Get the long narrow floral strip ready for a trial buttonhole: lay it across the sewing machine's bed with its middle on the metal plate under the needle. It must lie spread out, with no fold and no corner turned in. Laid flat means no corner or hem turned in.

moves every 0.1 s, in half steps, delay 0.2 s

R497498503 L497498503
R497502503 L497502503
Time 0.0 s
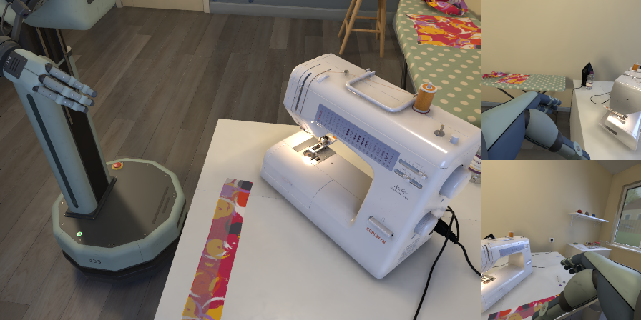C542 R434588390572566521551471419081t513490603i518589604m503590605r489590602e339604417 L496590509521565427404497471081t513510603i518411604m503411605r489410602e452516587

R497510503e500512500 L499512501e500512500
R499522501e501526499 L499524501e500526500
R500536503e501538499 L499536501e499538501
R500546503e500546503 L497544503e503544500
R497550503e499550507 L497552503e506548497
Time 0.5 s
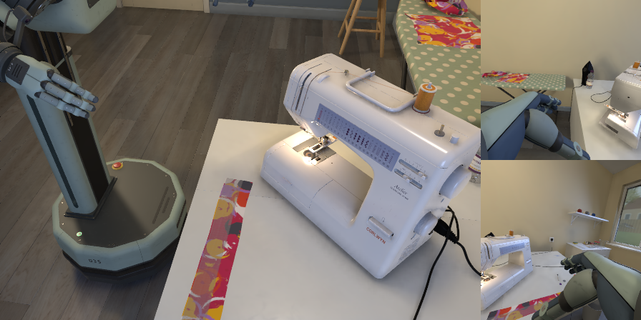C542 R434592390572566521551471419081t513490603i518589604m503590605r489590602e339607417 L496594508521565427404497471081t513510603i518411604m503411605r489410602e452519586

R496548501e499548507 L499550504e504548499
R499544501e500546503 L500546503e503546500
R499542501e500542500 L499542501e500542500
R499540501e500542500 L499542501e500542500
R497538503e501542499 L497538503e499542501
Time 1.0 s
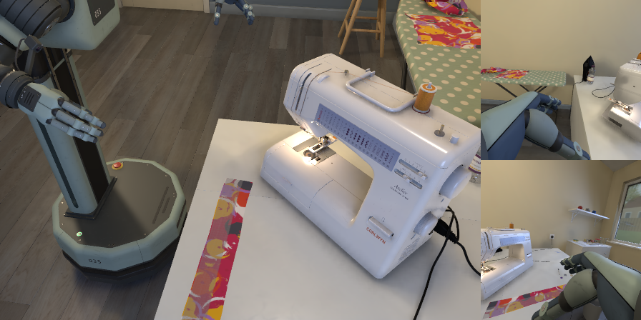C542 R434605390572566521551471419081t513490603i518589604m503590605r489590602e339619418 L496607509521565427404497471081t513510603i518411604m503411605r489410602e453531586

R497538503e501542499 L497538503e499542501
R500540503e500542500 L497540503e500542500
R500538503e499540499 L499540501e500540500
R499538501e499538499 L499538501e500540500
R497540503e500542500 L499540501e500542500
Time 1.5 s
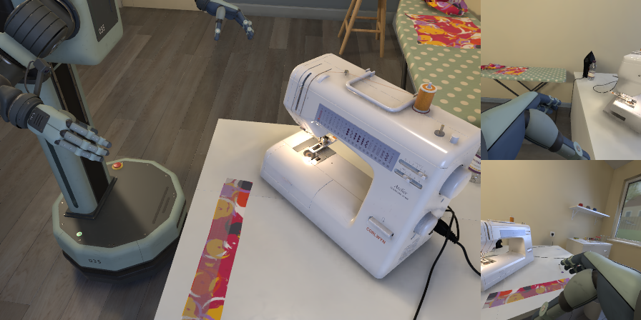C542 R434616390572566521551471419081t513490603i518589604m503590605r489590602e339630418 L496618509521565427404497471081t513510603i518411604m503411605r489410602e453542586

R497540503e500542500 L497540503e499542501
R499540501e500542500 L497540503e499542501
R499540501e500542500 L499540501e500542500
R499534501e500538497 L499536501e497540500
R499526501e501530490 L499526501e492534503
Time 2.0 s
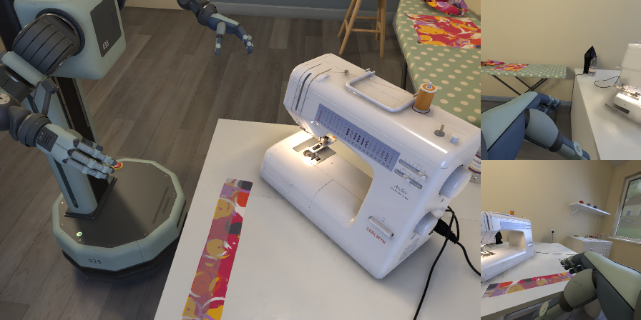C542 R434627390572566521551471419081t513490603i518589604m503590605r489590602e339641418 L496629509521565427404497471081t513510603i518411604m503411605r489410602e453553586

R497512503e500516492 L497512503e492520503
R497502503 Le496506501
hold
L500502503
hold
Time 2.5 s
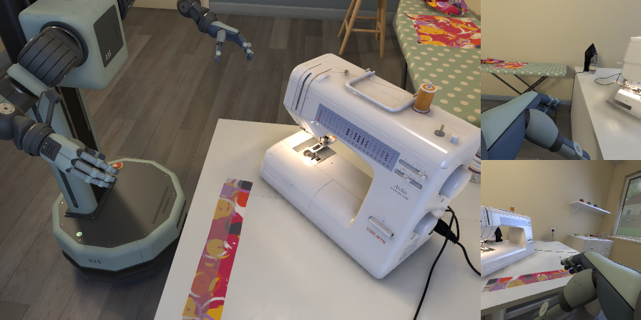C542 R434631390572567521551471419081t513490603i518589604m503590605r489590602e339647416 L496633509521565427404497471081t513510603i518411604m503411605r489410602e452559587

hold
R506500506497498500500t500503501i500497501m500496500r500496500
R516502510494496503500t500507501i500493501m500493500r500493500
R530506513489492506500t500510501i500490501m500490500r500490500e535508470
R538508513486488508500t500511500i500489500m500489500r500490500e582534455
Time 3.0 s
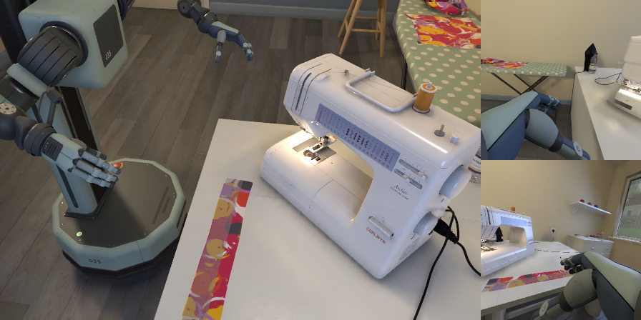C542 R435632390571567521552470420081t513491604i518587605m503588605r490588602e339647416 L496634509521565427404497471081t513510603i518411604m503411605r489410602e452559587

R544506516483488508500t500511500i500490500m500489500r500489500e598536451
R554506520480486511500t500511500i500490500m500489500r500489500e582510452
R564510530476482516500t500503500i500498500m500496500r500494500e555478451
R573512537473480516500t500511500i500495500m500497500r500495500e531448449
R578514538472480514500t500501500i500499500r500499500e517426446
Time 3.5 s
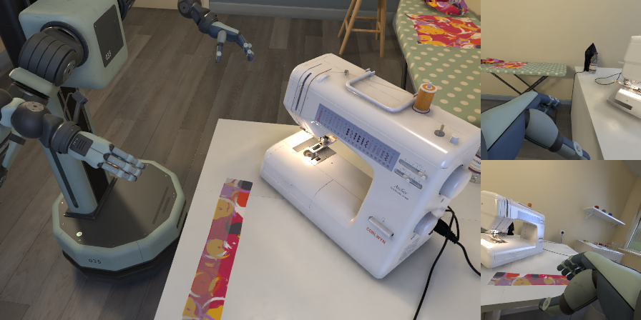C542 R447634394563576519563464431051t513507605i518571606m503571605r490571602e356652406 L496634509521565427404497471081t513510603i518411604m503411605r489410602e452560587

R576514537473478516500t500504500i500496500m500495500r500496500e521410445
R576514537473478516500t500506499i500496499m500497499e540406446 L499498501
R578514535473478516500t501521496i500488499m500494499
R578516535473480516500t500501500i500498500m500498500
R575520535477482517500t500494501
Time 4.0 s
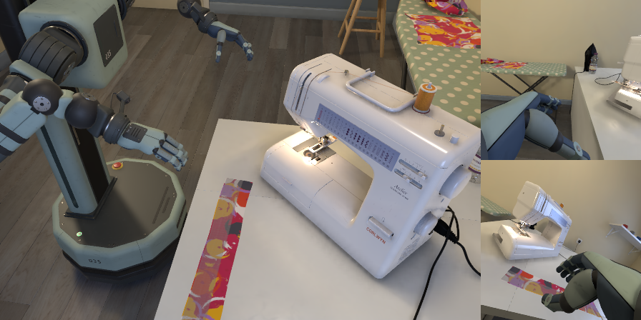C542 R467639403548587509580461455039t513515604i518566605m503567605r490567602e364632392 L496634509521565427404497471081t513510603i518411604m503411605r489410602e452559587

R572524535482482518500
R572528533486486520500i500502500
R571532531491488523500
R568534531496490524500
R564534530496492524500
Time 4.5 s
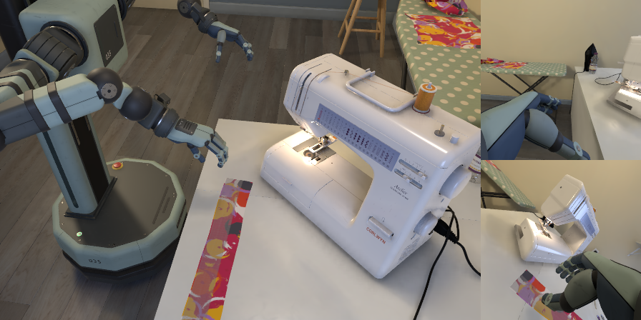C542 R486646411531595499592470474039t513513605i518565605m503565605r490566602e386605385 L496634509521565427404497471081t513510603i518411604m503411605r489410602e452559587

R552528524496494518500
R535520518497496511500
R518510510499496507500
R506502506
R500498503500500500500
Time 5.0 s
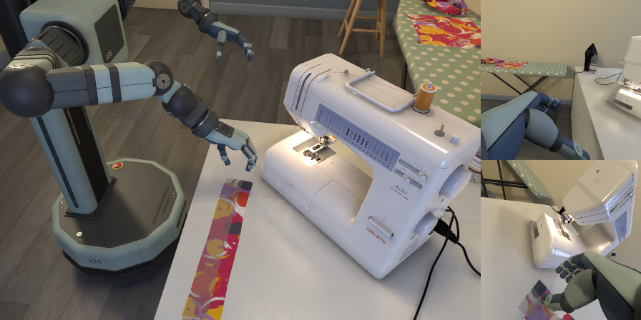C542 R499654416514599497597485481040t513513605i518565605m503565605r490566602e410588391 L496634509521565427404497471081t513510603i518411604m503411605r489410602e452559586

hold
hold
R497504497500500503500
R494512492500500506500
R492526483501500510500
R490536476503500514500
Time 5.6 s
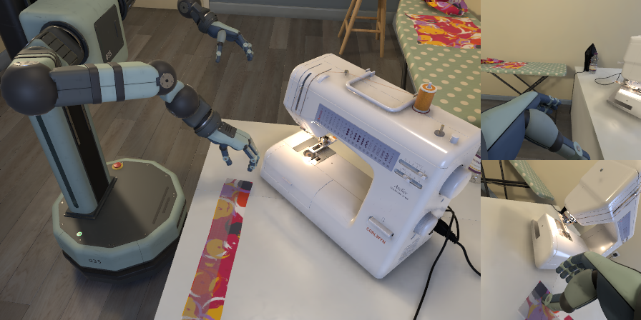C542 R500654416513599497597487481040t513513605i518565605m503565605r490566602e411588392 L496634509521565427404497471081t513510603i518411604m503411605r489410602e452559587

R490540476503500514500
R493536482503500511500
R494530489501502507500
R497522497
R499516501500500500500
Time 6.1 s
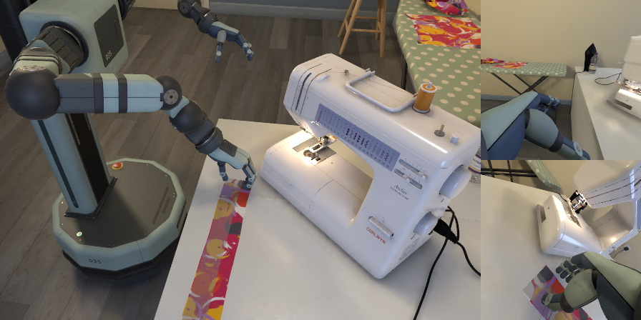C542 R498663410502600500598498481040t513513605i518565605m503565605r490566602e413590392 L496634509521565427404497471081t513510603i518411604m503411605r489410602e452559587

R499512501
R499506501
R499502501
hold
Rt500501500
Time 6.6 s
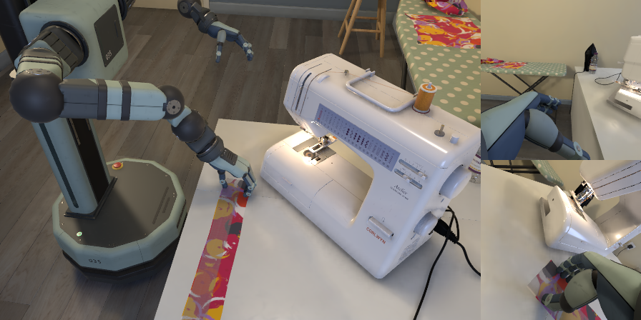C542 R497668410501600500598499480040t513513605i518565605m503565605r490566602e414591392 L496634509521565427404497471081t513510603i518411604m503411605r489410602e452559587

hold
R499502501t500505500i500496500m500496500r500496500
R499504501t500506500i500495500m500495500r500495500
Ri500495500m500495500r500495500
R499506501t500505500i500495500m500495500r500495500
Rt500505500i500495500m500495500r500495500
Rt501506500i500495500m500495500r500495500
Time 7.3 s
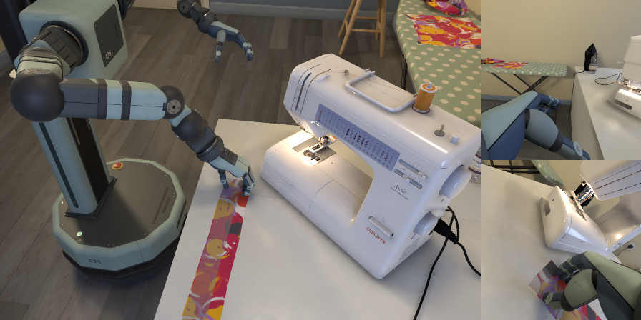C542 R497668410501600500598499481032t512516605i518560605m503560605r490561602e414591392 L496634509521565427404497471081t513510603i518411604m503411605r489410602e452559587

Rt501507500i500495500m500495500r500495500
Rt501507499i500495500m500495500r500495500
Rt501508499i500495500m500495500r500495500
Rt501508499i500495500m500495500r500495500
Ri500495500m500495500r500495500
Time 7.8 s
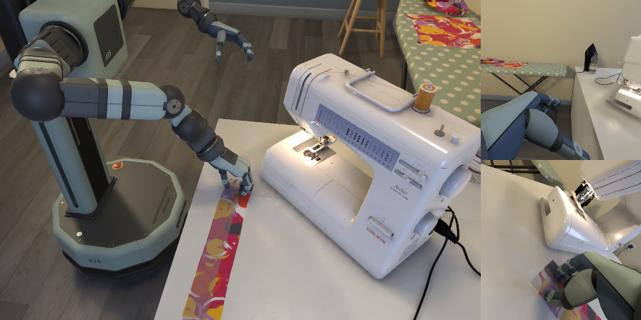C542 R497668410501600500598499481021t512519605i518553605m503553605r490553602e414591392 L496634509521565427404497471081t513510603i518411604m503411605r489410602e452559587

Rm500497500
Rt500505500
Rt500505500
Rt500505500
Rt500502500i500497500m500499500r500499500
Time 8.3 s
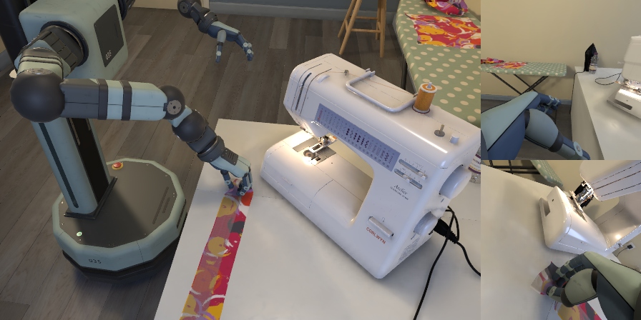C542 R498668410502600500598498480010t513526605i518549606m503548605r490548602e414591392 L496634509521565427404497471081t513510603i518411604m503411605r489410602e452559587

Rt501506498i500494498m500497499r500495500
Rt501506498r500493500
Rt500506498
hold
Rm500499500
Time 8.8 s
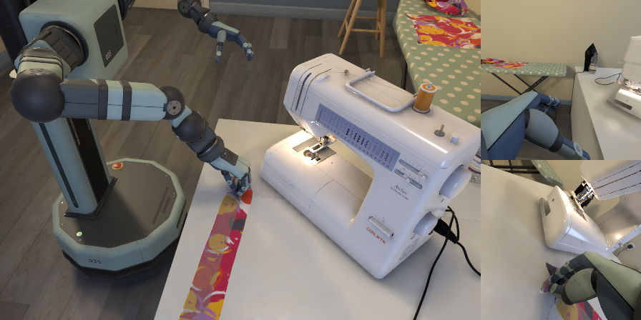C542 R498668410501600500598499480001t513531603i518544604m503545604r490543603e414591392 L496634509521565427404497471081t513510603i518411604m503411605r489410602e452559587

hold
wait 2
R496494501499500499500
R496484504499500496500
R499468507499500493500
R500456508497500489500t500499501i500504501m500503501r500507500
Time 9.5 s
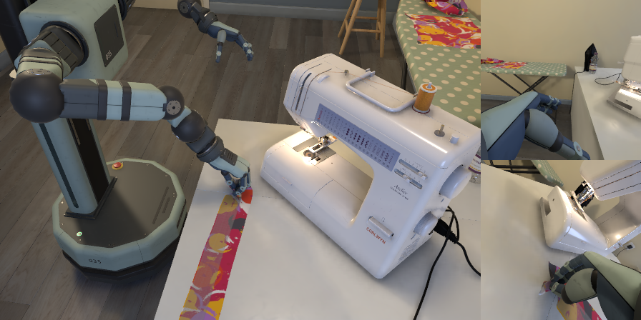C542 R497668410502600499598498481000t513533603i518543604m504544604r490541602e414591392 L496634509521565427404497471081t513510603i518411604m503411605r489410602e452559587

R508450503497502486500
R520450492496504484500t500498502r500507500
R538454479494508480500r500503500
R552458468493510476500r500501500
R561462462493512476500
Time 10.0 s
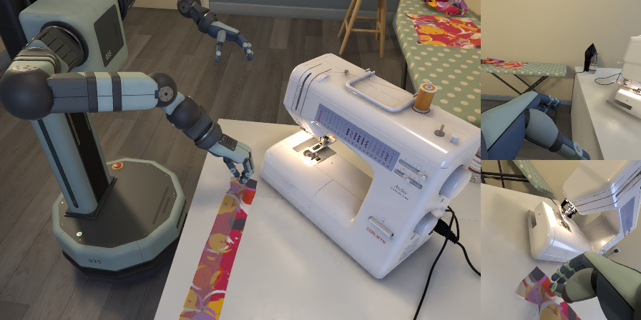C542 R501656409513599497597486479002t512532604i518547605m503547605r490548602e410590391 L496634509521565427404497471081t513510603i518411604m503411605r489410602e452559587

R564462459493514476500e525504509
R565462458492514475500
R564464456492514475500
R561464459493512476500
R557466463494512477500
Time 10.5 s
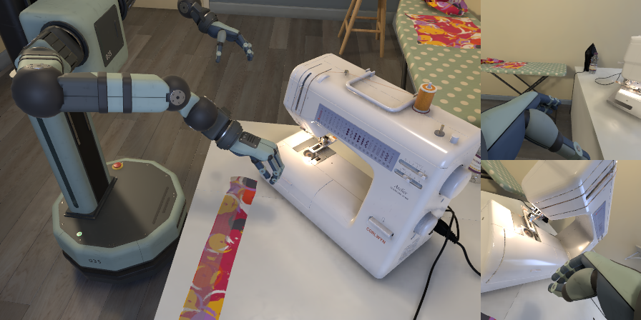C542 R518647398533593487588464469003t512531605i518547605m503547605r490548602e415589393 L496634509521565427404497471081t513510603i518411604m503411605r489410602e452559587

R544474473494510483500
R528482483496506487500
R511490492
R501494499
hold
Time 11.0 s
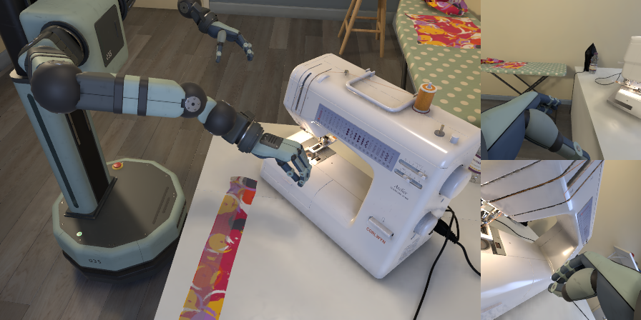C542 R530640389546587480579450464003t512531605i518547605m503547605r490548602e421589396 L496634509521565427404497471081t513510603i518411604m503411605r489410602e452559587

hold
hold
hold
R497498503
hold
R497496503
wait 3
R489500508500500503500t500497499i500503500m500503500r500503500
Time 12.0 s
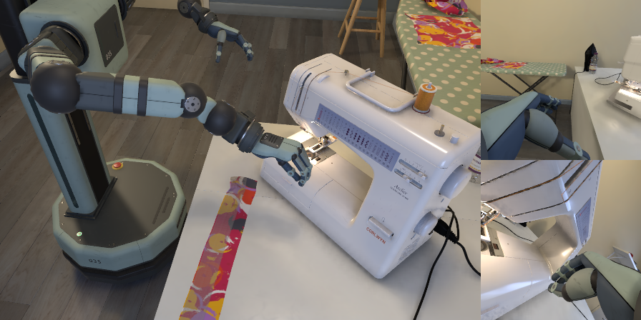C542 R530640389546587480579450465003t512531605i518547605m503547605r490548602e421589396 L496634509521565427404497471081t513510603i518411604m503411605r489410602e452559587

R477504514501498507500t500494499i500507500m500507500r500506500
R460508523503494511500t500490500i500510500m500510500r500508500
R445512530504492516500t500489500i500511500m500511500r500509500
R438514537507492518500t500488500i500511500m500511500r500509500
R435516540506492520500t500490500i500509500m500509500r500510500
R439518541506490520500e477506489
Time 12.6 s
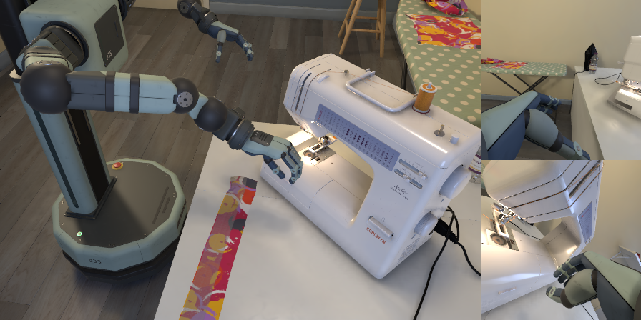C542 R523642394540590483584457466021t512523604i518556605m503557605r490556602e417589394 L496634509521565427404497471081t513510603i518411604m503411605r489410602e452559587

R446520542506490520500e484504493
R456524544507492518500
R463524545506492517500
R466524545506492517500
R467522541504494516500
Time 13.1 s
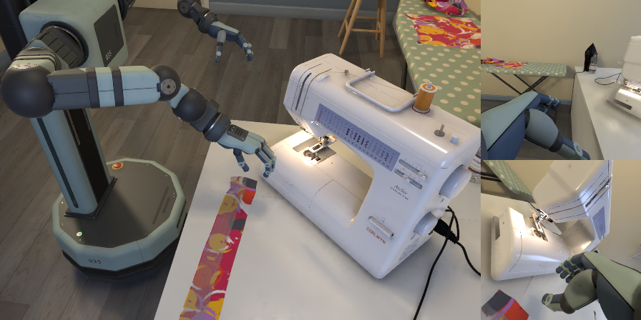C542 R508648405525596491592473471040t512513604i518565605m503565605r490566602e411589392 L496634509521565427404497471081t513510603i518411604m503411605r489410602e452559587

R475518531503496511500
R484512521501496507500
R492506511501498504500
hold
hold
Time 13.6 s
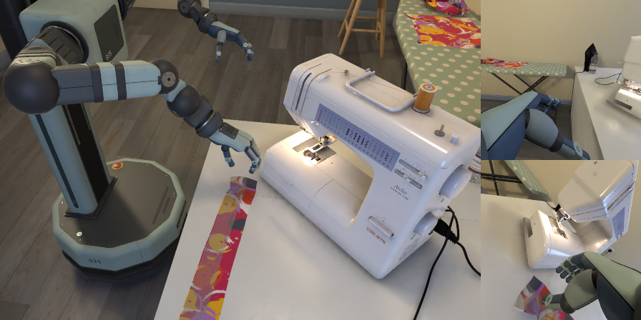C542 R501653414514599496596485476040t512513604i518565605m503565605r490566602e412587393 L496634509521565427404497471081t513510603i518411604m503411605r489410602e452559587

hold
R497498500500492500500
R496502499499484501500
R494504497499474501500
R494504497499466501500
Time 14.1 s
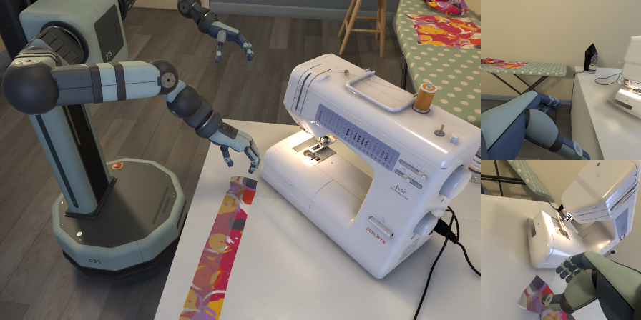C542 R501654414514599497597486479040t512513604i518565605m503565605r490566602e412588392 L496634509521565427404497471081t513510603i518411604m503411605r489410602e452559587

R493506496499462504500
R493506496499462504500
R493506496499462504500
R492506494497462503500
R492506494499462501500
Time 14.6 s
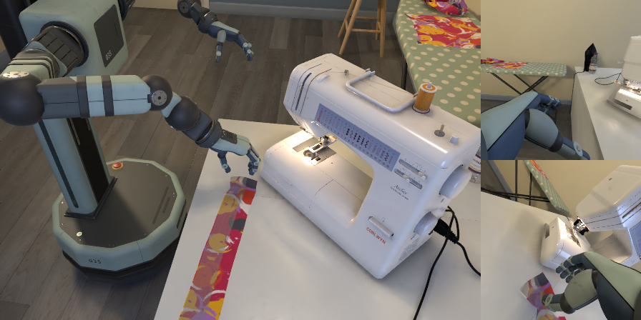C542 R499656413511599499599489510040t512513604i518565605m503565605r490566602e407591389 L496634509521565427404497471081t513510603i518411604m503411605r489410602e452559587

R493506496500464503500
R493508496499464504500
R494508497499462504500
R493506496499462504500
R493506496497464503500
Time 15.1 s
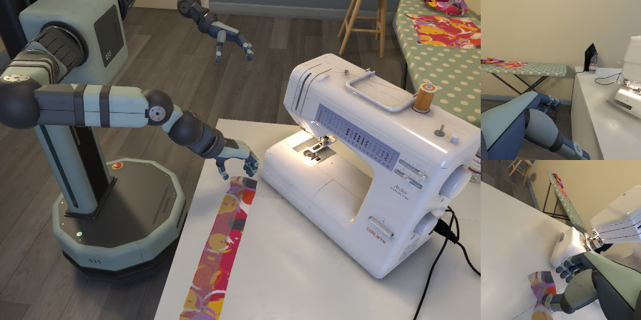C542 R498658411509600501590492543040t512513604i518565605m503565605r490566602e406593389 L496634509521565427404497471081t513510603i518411604m503411605r489410602e452559587

R493506496497464503500
R493506496499462504500
R493508496499462504500
R493508499499464504500
R493506499497464503500
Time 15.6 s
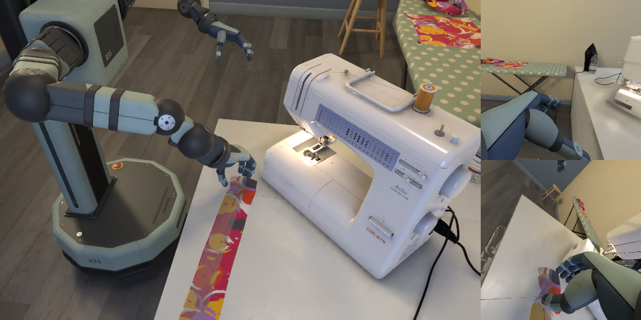C542 R496660410505600502570495571040t512513604i518565605m503565605r490566602e412591391 L496634509521565427404497471081t513510603i518411604m503411605r489410602e452559587

R493506496497462503500
R493506496499464504500
R494508497499466504500
R496512499499474501500
R496516499499486501500
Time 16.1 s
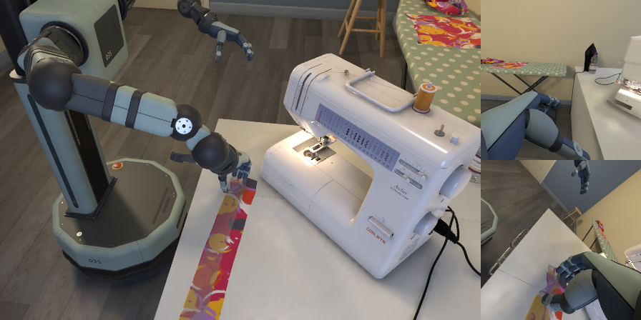C542 R494662408501600501543498590040t512513604i518565605m503565605r490566602e421588396 L496634509521565427404497471081t513510603i518411604m503411605r489410602e452559587

R496520501500494500500
R499520501500498500500
R499516501
R499510501
R497504503
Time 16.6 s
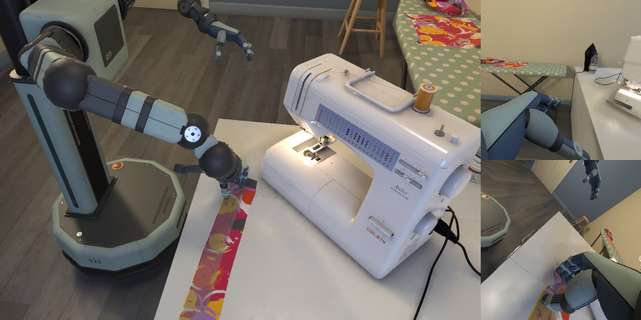C542 R494667408500600501534499594040t512513604i518565605m503565605r490566602e426590398 L496634509521565427404497471081t513510603i518411604m503411605r489410602e452559587

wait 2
R497504500t501501500
Rt501500500i500502500m500503500r500502500
Rt501496500i500505500m500507500r500505500
Rt501491500i500509500m500512500r500509500
Rt501488500i500508500m500514500r500508500
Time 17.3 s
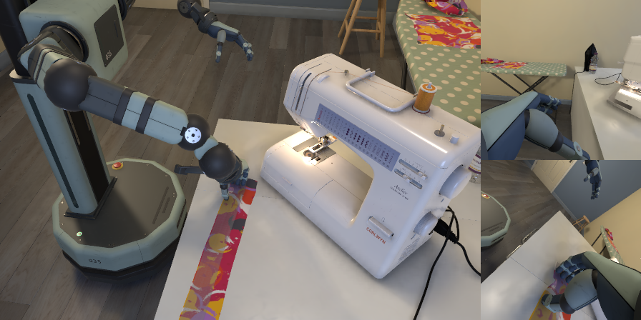C542 R494668408501600501534499594041t512512604i518566605m503565605r490566602e426590399 L496634509521565427404497471081t513510603i518411604m503411605r489410602e452559587

Rt501488500m500512500
Rt500489499
hold
R497504500
Rt500499500i500498500
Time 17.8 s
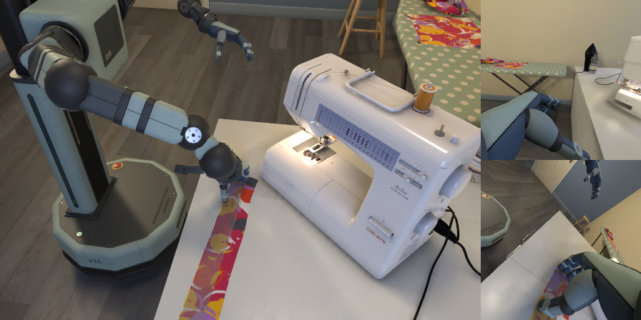C542 R494668408501600501534499594062t513503604i518575605m503580605r489575602e426590399 L496634509521565427404497471081t513510603i518411604m503411605r489410602e452559587

Rt500510502i500494501m500497501r500496500
Rt500518501i500491500m500495501
Rt501521500i500490500m500494501r500496500
Rt501519499i500492499m500494500
Rt501512499i500495500m500494500r500495500
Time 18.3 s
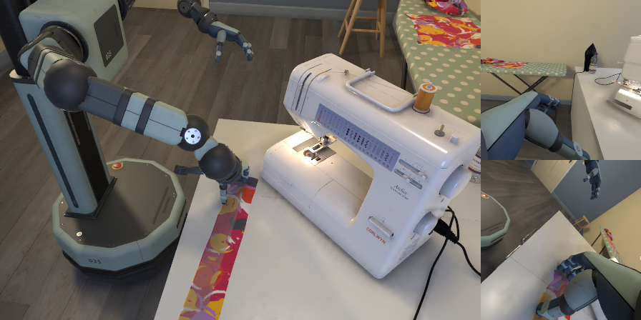C542 R494668408501600501534499594060t513502605i518571606m504579605r490573602e426590398 L496634509521565427404497471081t513510603i518411604m503411605r489410602e452559587

Ri500495500m500492500r500492500
Rt500501500m500493500r500490500
Rm500494500r500492500
Ri500498500m500496500r500494500
Rt499499500m500497500r500496500
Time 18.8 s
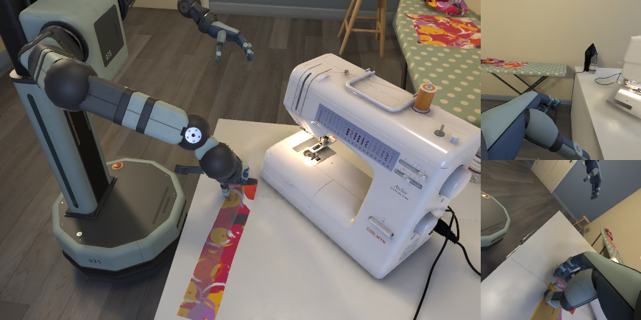C542 R494668408501600501534499594034t513519604i518560605m504570605r490564602e426590399 L496634509521565427404497471081t513510603i518411604m503411605r489410602e452559587

hold
Rm500498500r500498500
hold
Rt500498500
hold
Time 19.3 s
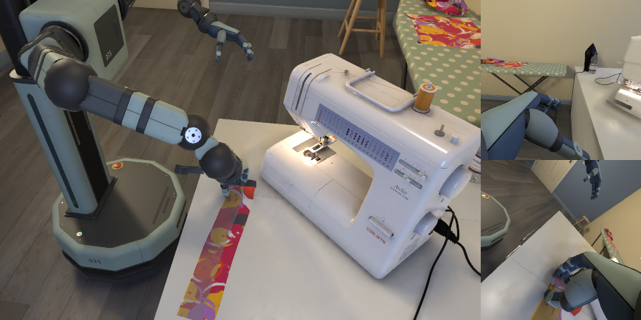C542 R494668408501600501534499594031t513519604i518559605m504566605r490558602e426590399 L496634509521565427404497471081t513510603i518411604m503411605r489410602e452559587

hold
R497494500
R496482499
R496464501e496490501
R497452503t500496500i500507500m500501500r500509500
R497454503t500493500i500510500m500504500r500513500
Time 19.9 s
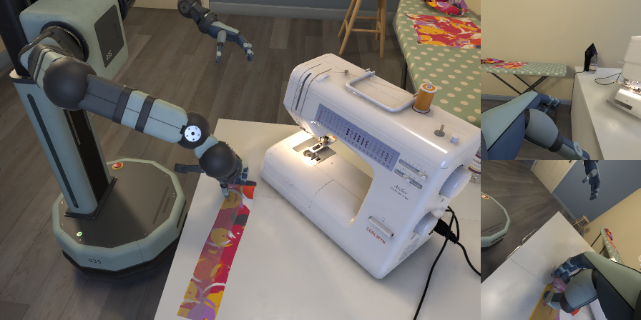C542 R494666408500600501534499594032t513517604i518559605m504565605r490557602e426589399 L496634509521565427404497471081t513510603i518411604m503411605r489410602e452559587

R499464501t500490500i500513500m500508500r500514500
R499480501t500489500i500512500m500510500r500512500
Ri500508500
hold
hold
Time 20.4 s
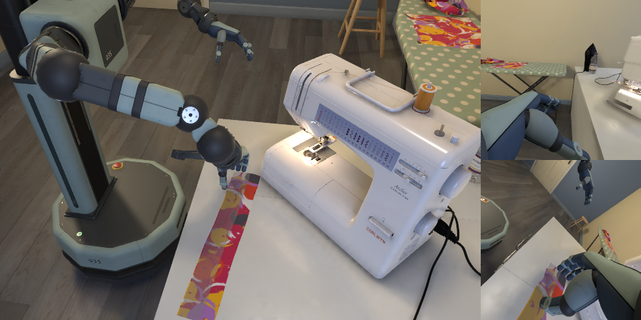C542 R494657408500600501534499594055t513506604i518574605m504573605r489573603e424586399 L496634509521565427404497471081t513510603i518411604m503411605r489410602e452559587

R499498504500508500500t500504500i500498500m500498500r500499500
R500498506499518499500t500507500i500494500m500495500r500496500
R503496506500526497500r500492500
R503496508500534497500t500506500i500495500m500495500r500496500
R503498508501538499500i500495500m500495500r500496500
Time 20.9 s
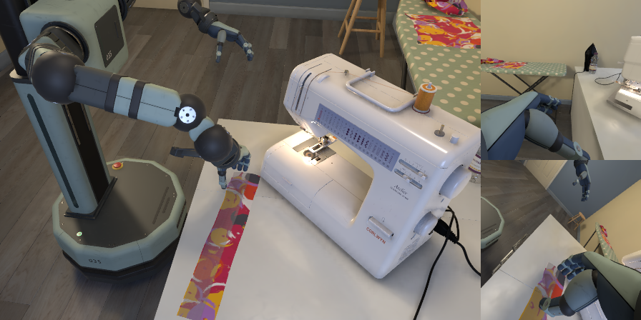C542 R494657408501600501542499591052t513508604i518572605m504573605r490573603e422586398 L496634509521565427404497471081t513510603i518411604m503411605r489410602e452559587

R503498508500538497500m500495500r500496500
R503498508500538497500t500504500m500499500
R503496508500538497500t500513499i500493500m500497500
R503498508501538496500t500500501i500499500m500499500
R506498508501538496500
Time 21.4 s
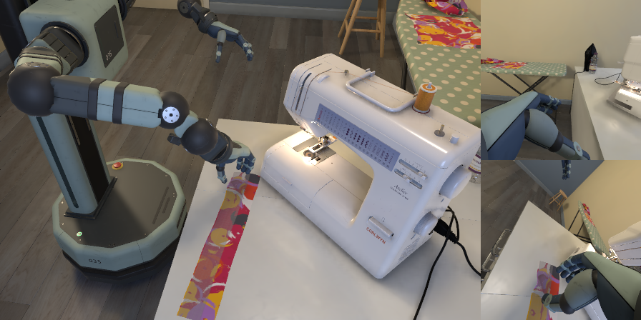C542 R496657410503600501570497572040t513514604i518566605m504567605r490566603e414589393 L496634509521565427404497471081t513510603i518411604m503411605r489410602e452559587

R504498510501538499500i500503500
R503498508501538499500t500497500
R503498508500538497500e490512493
R503496508500538497500
R503498508500538497500
